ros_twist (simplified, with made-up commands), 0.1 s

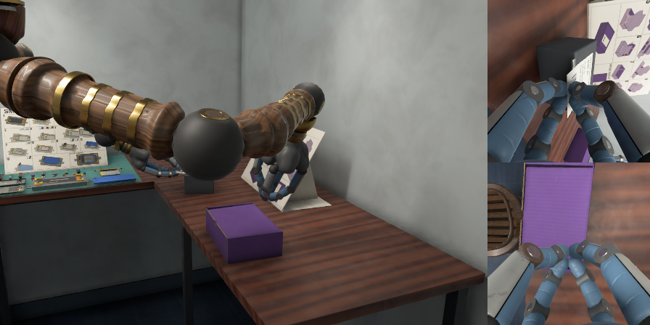R 697 -296 165, -3 43 -90, 52 -76 -38, 5, tips 0 -12 179, 13 0 180, 0 13 179, -13 0 180. L 732 319 82, 77 -43 -47, 63 46 62, 6, tips 0 12 180, 13 0 180, 0 -13 181, -14 0 180. Base. Camera -3 -1166 538, 56 79 -25, 82 -58 1

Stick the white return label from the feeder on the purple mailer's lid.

right_twist: {linear: {x: 0.000, y: 0.000, z: 0.000}, angular: {x: 0.00, y: 0.00, z: 0.00}}
right_gripper: {position: 0.004}
right_thumb: {thumb_x: 0.000, thumb_y: 0.000, thumb_z: 0.000}
right_index: {index_x: 0.000, index_y: 0.000, index_z: 0.000}
right_middle: {middle_x: 0.000, middle_y: 0.000, middle_z: 0.000}
right_ring: {ring_x: 0.000, ring_y: 0.000, ring_z: 0.000}
left_twist: {linear: {x: 0.000, y: 0.000, z: 0.000}, angular: {x: 0.00, y: 0.00, z: 0.00}}
left_gripper: {position: 0.000}
left_thumb: {thumb_x: 0.000, thumb_y: -0.056, thumb_z: -0.023}
left_index: {index_x: -0.070, index_y: -0.001, index_z: -0.039}
left_middle: {middle_x: -0.001, middle_y: 0.042, middle_z: -0.037}
left_ring: {ring_x: 0.078, ring_y: 0.002, ring_z: -0.036}
cmd_vel: {linear: {x: 0.000, y: 0.000}, angular: {z: 0.00}}
